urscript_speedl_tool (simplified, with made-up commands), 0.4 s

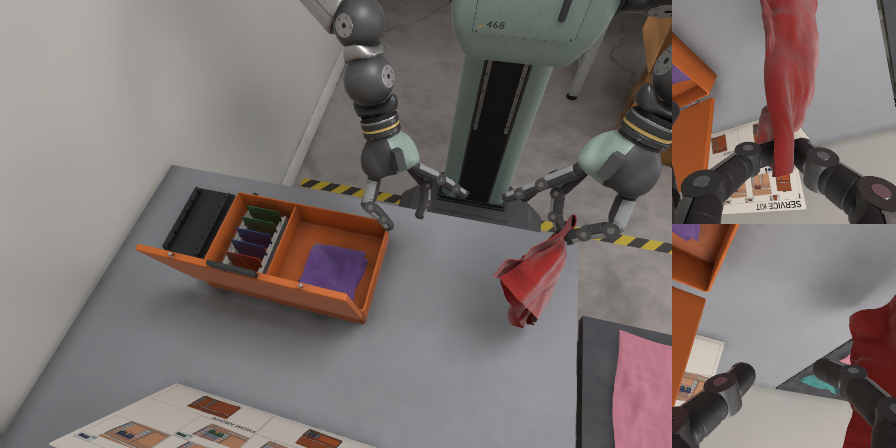R 58 648 444, 21 85 -49, 93 -2 36, 40, tips 0 -30 145, 23 102 130, 0 28 147, -23 102 129. L 274 563 349, -38 88 -30, 64 2 -77, 0, tips 0 12 143, 23 -78 145, 0 -5 144, -23 -87 141. Base. Camera 896, -7 83 55, 100 9 0

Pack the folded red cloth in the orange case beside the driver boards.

right: speedl(in_tool([-0.011, 0.006, 0.009, -0.41, -0.27, -0.49]), a=5)
right: rq_move(173)
right: set_thumb([0.000, 0.000, 0.000])
right: set_index([0.000, 0.000, 0.000])
right: set_middle([0.000, 0.000, 0.000])
right: set_ring([0.000, 0.000, 0.000])
left: speedl(in_tool([0.000, -0.004, -0.001, 0.42, -0.23, 0.56]), a=5)
left: rq_move(255)
left: set_thumb([0.000, 0.000, 0.000])
left: set_index([0.000, 0.000, 0.000])
left: set_middle([0.000, 0.000, 0.000])
left: set_ring([0.000, 0.000, 0.000])
set_base([0.000, 0.000, 0.000])
